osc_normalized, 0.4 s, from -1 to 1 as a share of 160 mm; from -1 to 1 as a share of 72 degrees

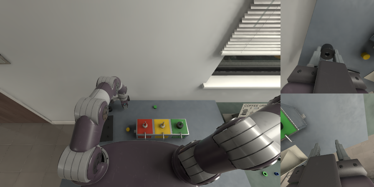R 178 -438 984, 1 -1 -100, -28 -96 0, 52. L 513 129 847, 0 0 -100, -96 -28 0, 42. Base. Head 0 55. Camera 15 -1 1736, 57 0 -82, 0 -100 0

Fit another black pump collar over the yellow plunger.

[0.000, 0.000, 0.000, 0.000, 0.000, 0.000, -0.11, -0.278, -0.423, 0.285, 0.006, -0.001, 0.206, 0.20, 0.000, 0.000, 0.000, 0.000, 0.000]
